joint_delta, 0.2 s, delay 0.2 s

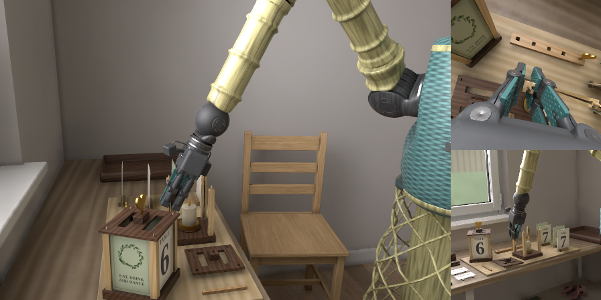R joints 138 10 -21 111 -1 -1 15, 727 -521 889, 36 -25 -90, -57 -82 1, 13. Torso joints 603. Base. Camera 1324 176 1275, -73 -63 -26, -66 75 3

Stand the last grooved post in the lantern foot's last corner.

R491503502498500508500494 B500500500
